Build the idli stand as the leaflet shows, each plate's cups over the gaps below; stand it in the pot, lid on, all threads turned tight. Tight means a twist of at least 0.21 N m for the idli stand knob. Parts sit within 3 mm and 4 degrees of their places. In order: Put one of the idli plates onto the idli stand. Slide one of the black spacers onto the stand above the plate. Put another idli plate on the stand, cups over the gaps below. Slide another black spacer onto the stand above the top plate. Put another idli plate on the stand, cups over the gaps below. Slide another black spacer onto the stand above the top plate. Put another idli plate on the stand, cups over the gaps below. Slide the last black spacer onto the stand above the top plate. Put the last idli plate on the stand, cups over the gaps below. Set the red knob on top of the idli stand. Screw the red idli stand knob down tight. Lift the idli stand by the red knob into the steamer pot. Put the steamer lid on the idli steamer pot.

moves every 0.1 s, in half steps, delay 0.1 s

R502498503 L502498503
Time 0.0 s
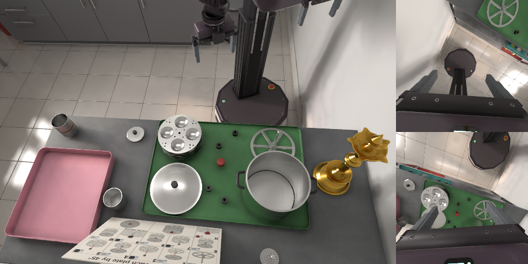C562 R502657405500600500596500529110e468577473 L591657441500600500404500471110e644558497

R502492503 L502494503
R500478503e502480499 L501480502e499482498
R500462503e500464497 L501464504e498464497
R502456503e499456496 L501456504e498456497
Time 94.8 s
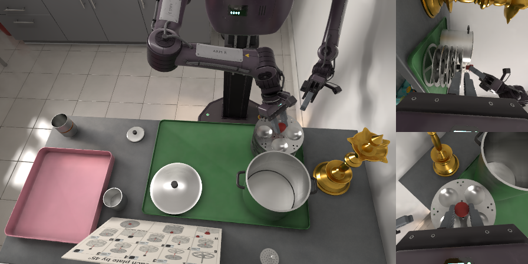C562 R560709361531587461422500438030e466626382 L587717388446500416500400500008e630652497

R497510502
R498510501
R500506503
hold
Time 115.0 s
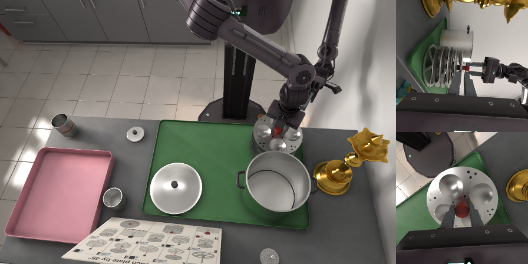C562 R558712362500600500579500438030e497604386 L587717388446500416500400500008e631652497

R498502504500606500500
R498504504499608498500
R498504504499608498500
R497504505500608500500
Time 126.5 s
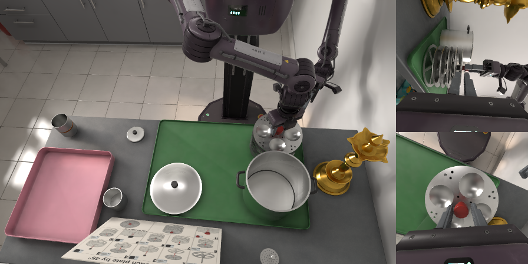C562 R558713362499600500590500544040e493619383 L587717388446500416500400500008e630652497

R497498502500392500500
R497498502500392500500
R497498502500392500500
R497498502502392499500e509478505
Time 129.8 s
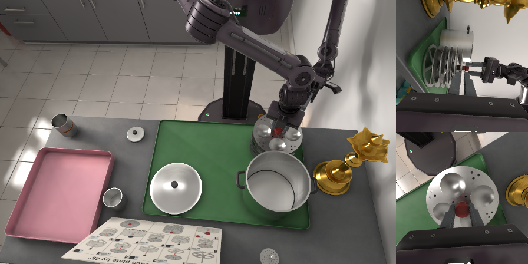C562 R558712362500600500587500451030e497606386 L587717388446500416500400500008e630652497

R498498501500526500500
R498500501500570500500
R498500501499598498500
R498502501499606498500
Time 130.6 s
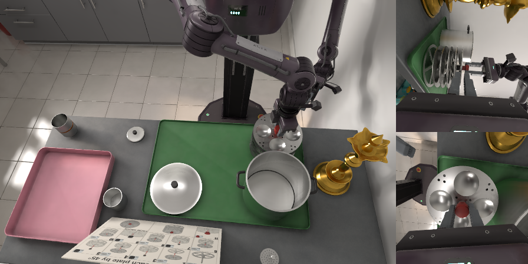C562 R558712362500600500499500400030e493616383 L587717388446500416500400500008e630652497

R498504504500608500500e502508499
R498504504500608500500e501506502
R498504504500608500500e504504502 Le500500500
R499504506500608500500e504498499
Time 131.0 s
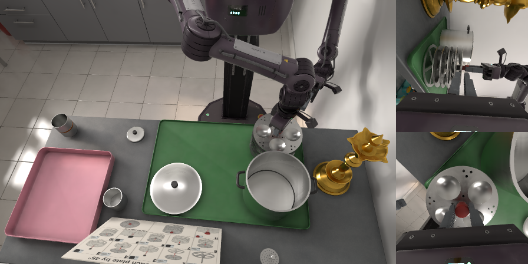C562 R558712362500600500420500440030e492619383 L587717388446500416500400500008e630652497

R499504506500606500500e506504501 Le499504498
R499504506500606500500e506504501 Le498502501
R499504506500584500500
R499504506500540500500
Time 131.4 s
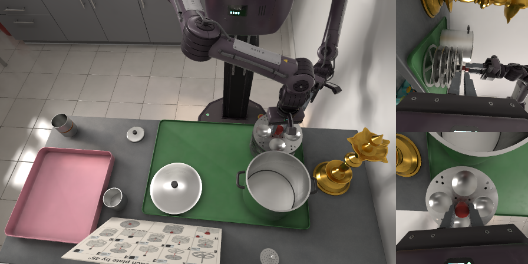C562 R558712362500600500401500515030e492619383 L587717388446500416500400500008e630652497

hold
hold
R501504507501544502500e511498501
R501504507501578502500e511498501
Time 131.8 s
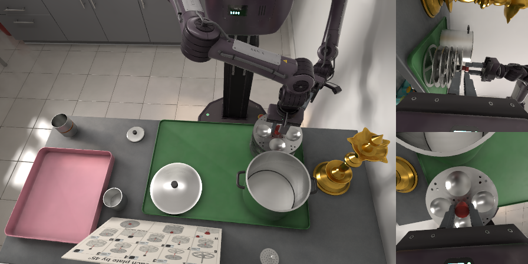C562 R558712362500600500403500524030e491619383 L587717388446500416500400500008e630652497

R501504507501556502500
R501504504501522502500
R501504504
hold
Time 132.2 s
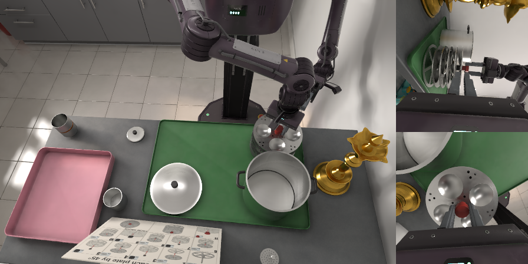C562 R558712362500600499419500559030e492619383 L587717388446500416500400500008e630653497

R500504503500500500514
hold
hold
hold
hold
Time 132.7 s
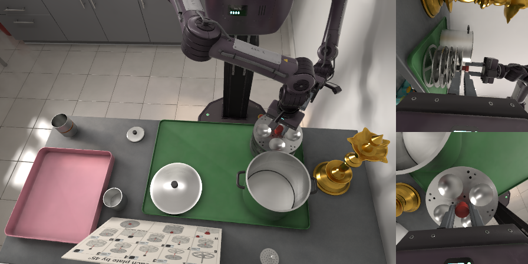C562 R558713362500600500419500559043e492619383 L587717388446500416500400500008e630653497

R497498502500500500500
R497498502500494500500
R497498502500466500500
R500498503500434500500
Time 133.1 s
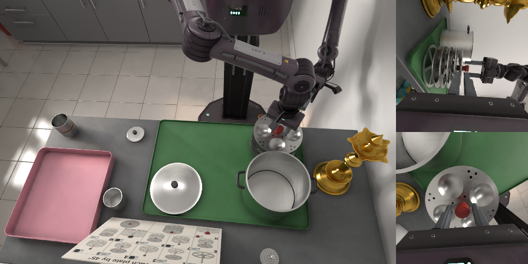C562 R558713362500600500418500557044e492619383 L587717388446500416500400500008e630652497

R500498503500420500500
R498498501500416500500
R498498504500416500500
R497498502499422498500
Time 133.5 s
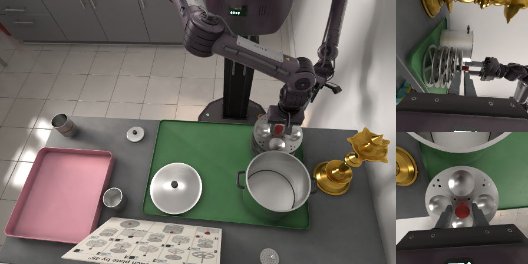C562 R558713362499600500400499497044e494613384 L587717388446500416500400500008e630652497

R498500501493450495500
R498498501488478492500e483482498
R497498500483488488500
R498498501478488485500
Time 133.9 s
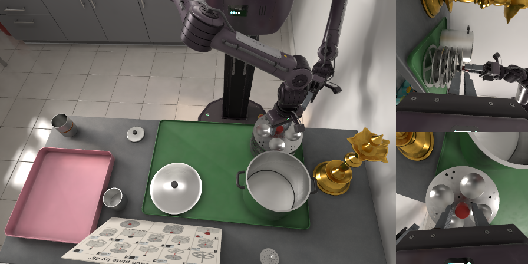C562 R559713362504600494407502464044e490609383 L587717388446500416500400500008e630652497

R501498502475488484500
R500496500473488486500
R500496500470486485500
R500498500470486485500
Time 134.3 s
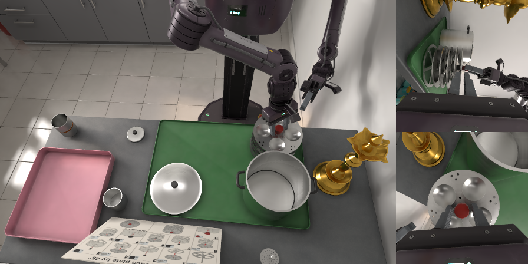C562 R559713362515596478410504456044e484608383 L587717388446500416500400500008e630652497

R500498503473488488500
R500498503475490492500
R500498500479492493500
R500498500486494496500
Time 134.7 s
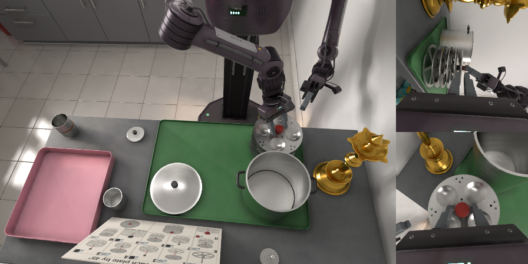C562 R559713362526588461415502447044e480607383 L587717388446500416500400500008e630653497

R498498501493498498500
hold
hold
R498498504500500500460
R498498504500500500460
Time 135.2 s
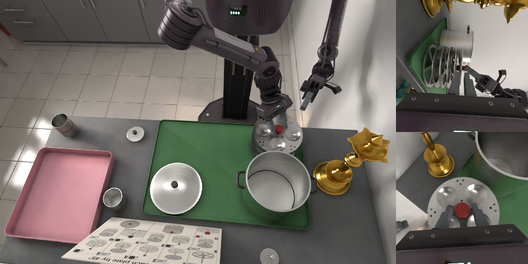C562 R559713361529585456416500445044e480607383 L587717388446500416500400500008e630653497

R498498501500500500460
R498500501500500500460
hold
hold
